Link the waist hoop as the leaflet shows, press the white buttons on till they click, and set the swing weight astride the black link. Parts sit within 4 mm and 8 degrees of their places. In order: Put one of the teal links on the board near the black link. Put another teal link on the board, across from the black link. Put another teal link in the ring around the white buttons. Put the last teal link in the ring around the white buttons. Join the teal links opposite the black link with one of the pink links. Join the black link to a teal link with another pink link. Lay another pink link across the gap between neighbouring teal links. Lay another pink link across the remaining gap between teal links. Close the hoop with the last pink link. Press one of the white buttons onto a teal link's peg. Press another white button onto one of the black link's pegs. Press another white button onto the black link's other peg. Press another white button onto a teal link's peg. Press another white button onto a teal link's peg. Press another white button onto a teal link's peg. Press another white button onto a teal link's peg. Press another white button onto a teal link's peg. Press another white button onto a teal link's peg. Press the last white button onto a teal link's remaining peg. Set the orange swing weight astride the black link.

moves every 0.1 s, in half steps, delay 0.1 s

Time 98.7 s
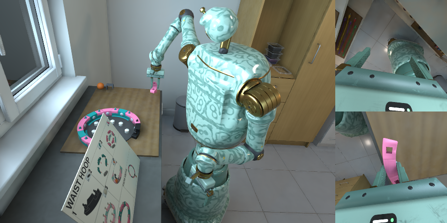C533 R493659568500600501400500504030e535551592 L550700396499600500456500590110e614662428

R430496397498518501500
R436500395498518501500
R446500387498518501500
R455498382499518503500
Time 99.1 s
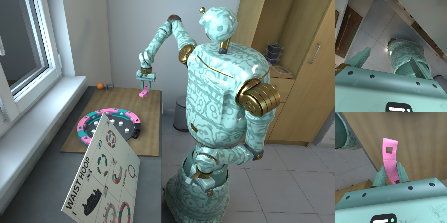C533 R479658546501600501401500517030e518560593 L550700396499600500456500590110e613662428

R465498381499518503500
R473498380498518501500
R481500378500520500500e417684433
R486498376501518502500e416644404
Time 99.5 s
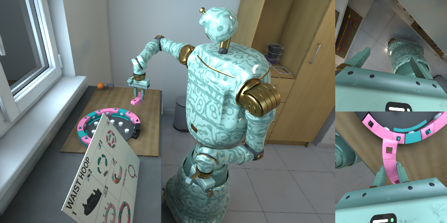C533 R472658520501600499405501531030e499592590 L550700396499600500456500590110e613662428

R489496371501516502500
R491498372500518500500
R493498376500518500500
R493498378499518503500
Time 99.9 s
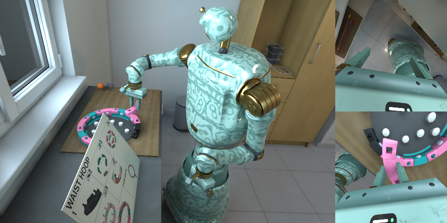C533 R470658493501600500410500543030e481616566 L550700396499600500456500590110e614661428

R495498377499516503500e456520380
R493502378498516501500e468516378
R495518396498516501500e486520399
R496540432498512501500e507534437
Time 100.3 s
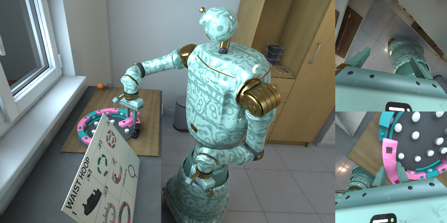C533 R468659466500600501416499554030e470620539 L550700396499600500456500590110e614662428

R499546465
R501536489
R500524500498502501500
R501514502
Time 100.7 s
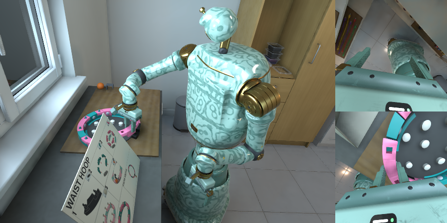C533 R467667459500600500418500557030e472626529 L550700396499600500456500590110e614661428

R501506502
hold
hold
hold
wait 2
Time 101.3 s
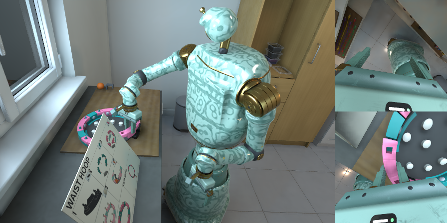C533 R467669459500600500418500558030e473627530 L550700396499600500456500590110e614661428

hold
R502506499
R502514499502500499500
R504522501
R503526501
R502530499501500502500
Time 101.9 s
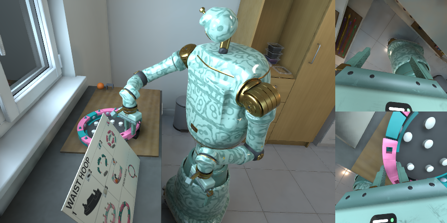C533 R468672460500600501418499558030e474629530 L550700396499600500456500590110e614661428

R500530500
R502526499
R502522499
R501514502
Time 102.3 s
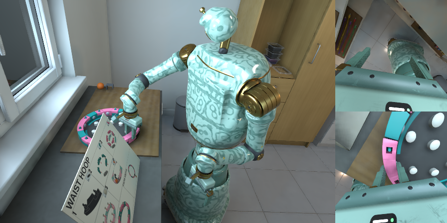C533 R468678459499600501418499558030e476633530 L550700396499600500456500590110e614661428

R501508502e508510499
R500502500e506508498
hold
hold
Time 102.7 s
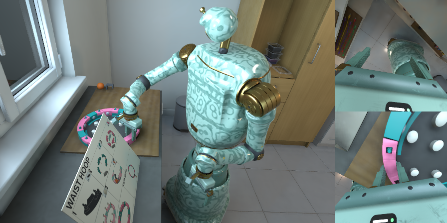C533 R468680460499600501418499558030e478635530 L550700396499600500456500590110e614661428

hold
R500502500502500499511
hold
hold
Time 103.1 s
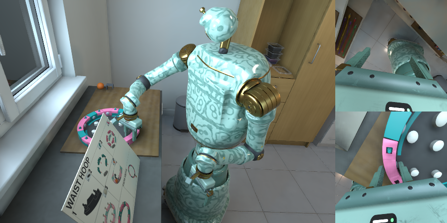C533 R468680459499600501418499558041e478635529 L550700396499600500456500590110e614662428

hold
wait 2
R503484501
R501466502
R498442501500502500500
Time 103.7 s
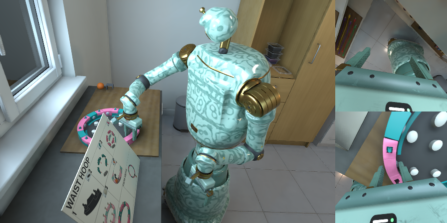C533 R468678460499600502418499558041e477634529 L550700396499600500456500590110e614662428

R494424506500506500500
R471428535500518500500
R446442566499530498500e484454560
R431462584499536498500e497468575
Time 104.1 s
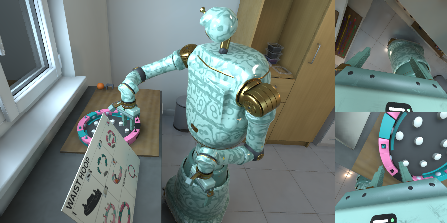C533 R464664464499600501424498565041e471624532 L550700396499600500456500590110e614661428

R426476590500538500500e506474576
R425484592500538500500e511476572
R426484590500536500500e514476563
R438486575500528500500
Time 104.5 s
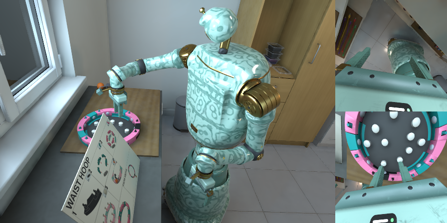C533 R448659484500600500446500584041e472617548 L550700396499600500456500590110e614662428

R452490558500522500500
R468494538500514500500
R481496525500506500500
hold
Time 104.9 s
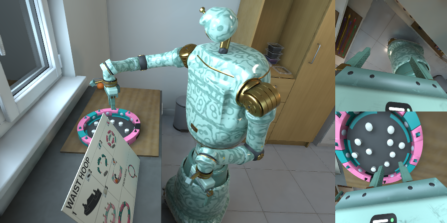C533 R438657495500600500458500591041e474614556 L550700396499600500456500590110e614661428

R499498503
R500498500
hold
R500502500
R502512499e494494506 L503510501e499510503
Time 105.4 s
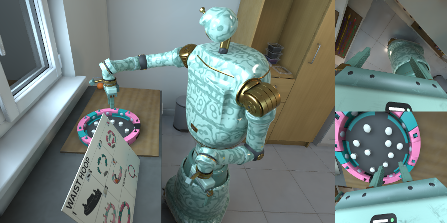C533 R437656496500600500458500591041e474613557 L550700396499600500456500590110e614661428

R502528499e487494511 L503528501e500526500
R498542501e485506511 L500542500e501538497
R498548501e486516509 L500548500502500499500e502540493
R500546500500500500500e487520506 L500546500e504538492
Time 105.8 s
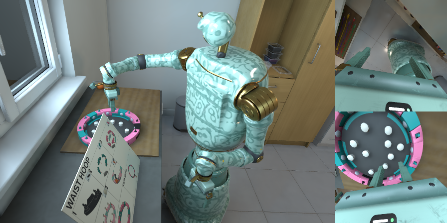C533 R437663496500600500458500591041e472614559 L551705396500600500456500590110e614666428

R502534499e487520506 L500536500e501536497
R502518499e492512507 L500522500498500501500e501526502
Re497500505 L500506500
hold
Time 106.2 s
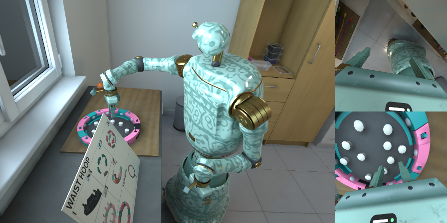C533 R437671496500600500458500591041e469618560 L550714396500600500456500590110e614674427

R503498501
hold
R500500500
R500502500
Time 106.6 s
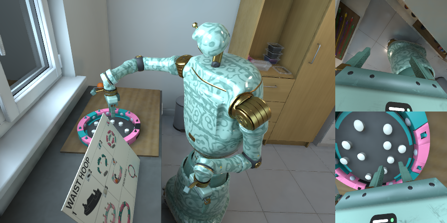C533 R438670496500600500458500591041e470617560 L550713396500600500456500590110e615673427

R500510500
R500516500
R500516500
R500512500
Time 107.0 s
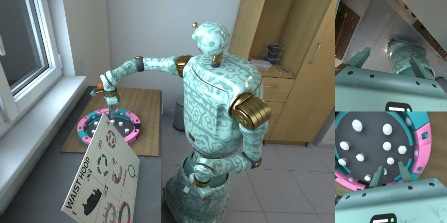C533 R437672496500600500458500591041e470618560 L550713396500600500456500590110e615673427

R499508498
hold
hold
hold
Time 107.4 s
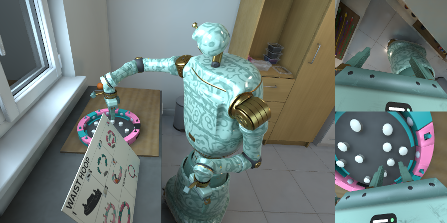C533 R437674496500600500458500591041e470619560 L550713396500600500456500590110e615673427

hold
R501500502
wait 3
R502506499
R502516499
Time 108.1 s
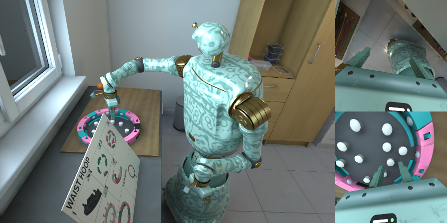C533 R437674496500600500458500591041e470619560 L550713396500600500456500590110e615673427

R502528499
R502534499499500503500
R502530499
R500522500
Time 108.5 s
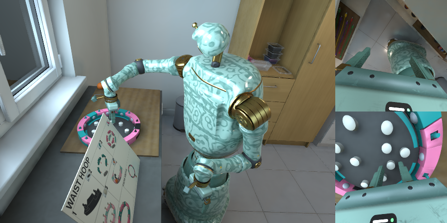C533 R438681496500600500458500591041e470621560 L550714396500600500456500590110e615673427

R500514500
R500508500
hold
hold
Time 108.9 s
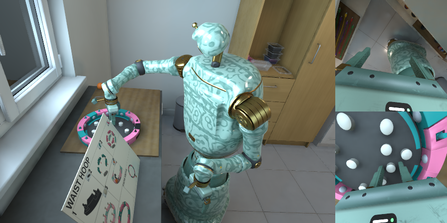C533 R438684496499600500458500591041e471623560 L550713396500600500456500590110e615673427

R501498502500500500460
hold
hold
hold
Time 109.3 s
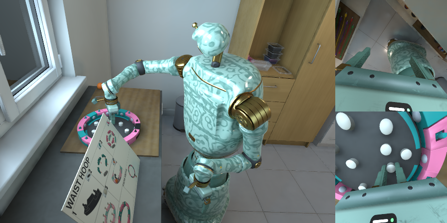C533 R438684496499600500458500591023e471623560 L550713396500600500456500590110e615673427

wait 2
R500486500
R502468499
R506442504
R517426513
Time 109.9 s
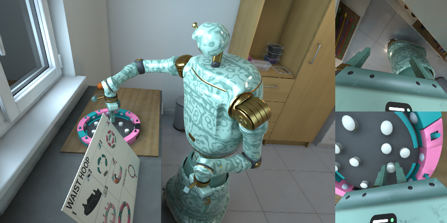C533 R438679496499600500458500591023e471621560 L550714396500600500456500590110e615673427

R548440537
R579466560
R587488566
R576502557
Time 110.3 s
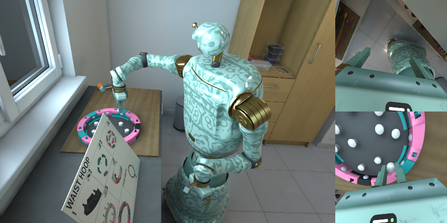C533 R449668505498600499458500591023e476614570 L550714396500600500456500590110e614673427

R552510536
R530512520
R514512510
R506508504
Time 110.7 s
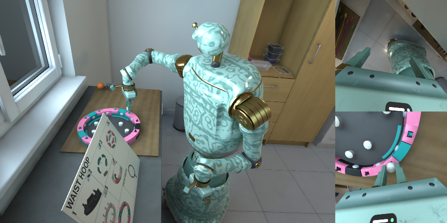C533 R459670512499600500458500591023e484610579 L551714396500600500456500590110e615673427

R503504501
hold
hold
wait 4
R502502499
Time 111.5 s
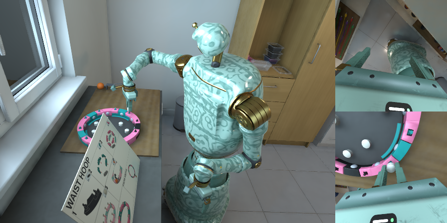C533 R459671513499600500458500591023e484610580 L551713396500600500456500590110e615673427

R502506499
R502508499
R502510499
R502512499
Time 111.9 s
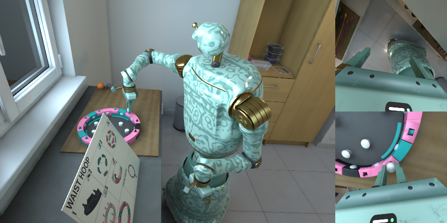C533 R460672512499600500458500591023e484611580 L551713396500600500456500590110e615673427

R500512500
R500508500
hold
hold
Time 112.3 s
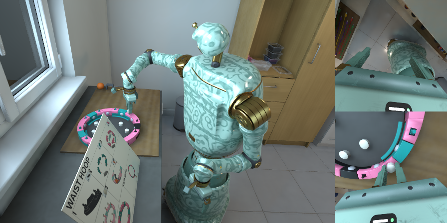C533 R460675512500600500458500591023e484611580 L550713396500600500456500590110e615673427

hold
R500508500
R500514500
R502514499
R502512499
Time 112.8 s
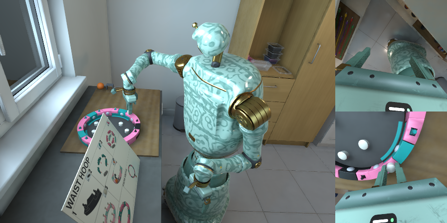C533 R460676512499600500458500591023e484612579 L551713396500600500456500590110e615673427

hold
R502512499499500498500
hold
hold
R502502499
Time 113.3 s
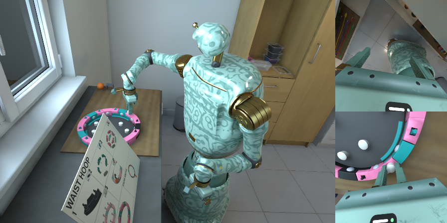C533 R460676512499600500458500591023e484612579 L551714396500600500456500590110e615673427

R502494499
R502492499
R502492499
R500494500
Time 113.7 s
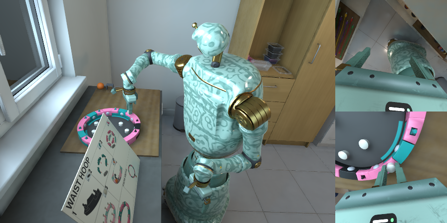C533 R460675512500600500458500591023e484612579 L550713396500600500456500590110e614674427

hold
hold
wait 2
R500502500
R499506498500500500513
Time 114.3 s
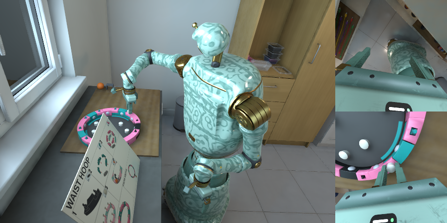C533 R460675512500600500458500591023e484612579 L550713396500600500456500590110e614673427

hold
hold
R502500499
hold
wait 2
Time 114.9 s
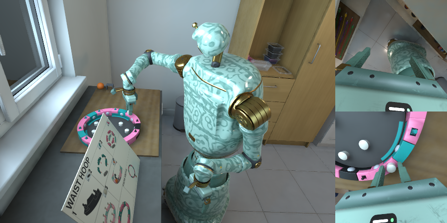C533 R460676512500600500458500591036e484612579 L551713396500600500456500590110e615673427

R500488500
R499474496500500500508
R489466480
R480466458
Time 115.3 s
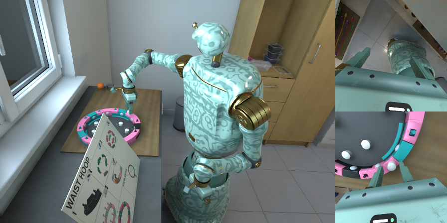C533 R459672511500600500458500591044e484611579 L551713396500600500456500590110e615673427

R470476434
R463492420
R469512430
R481522454
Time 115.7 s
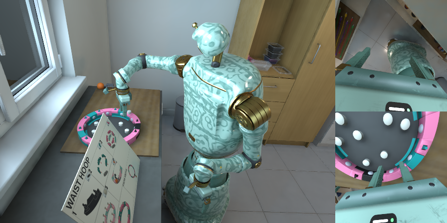C533 R452669497500600500458500591044e474615567 L550714396500600500456500590110e615673427

R490522476
R495518491
R497514499
R500508500
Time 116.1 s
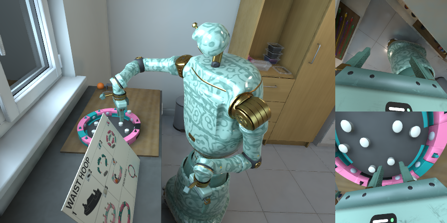C533 R450674492500600500458500591044e470619561 L550713396500600500456500590110e615673427

hold
hold
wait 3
R500508500
R502516499
